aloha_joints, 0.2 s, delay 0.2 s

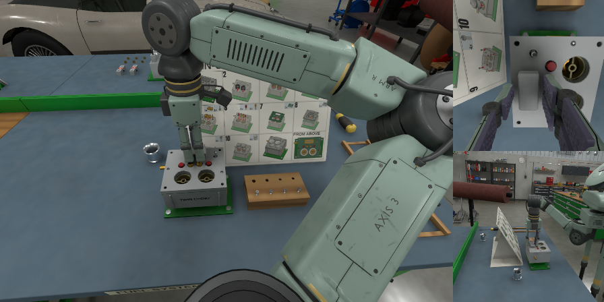R joints 41 115 -64 118 125 -100 -21, 543 163 999, 0 -1 -100, -96 -29 1, 38. Torso joints 583. Base. Head 13 45. Camera 236 18 1316, 69 15 -70, 22 -98 0
[0.709, 2.001, -1.109, 2.056, 2.175, -1.741, -0.365, 0.31, 0.583, 0.000, 0.000, 0.000, 0.220, 0.781]

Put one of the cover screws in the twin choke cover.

[0.764, 1.972, -1.021, 2.058, 2.202, -1.821, -0.477, 0.15, 0.583, 0.000, 0.000, 0.000, 0.219, 0.781]
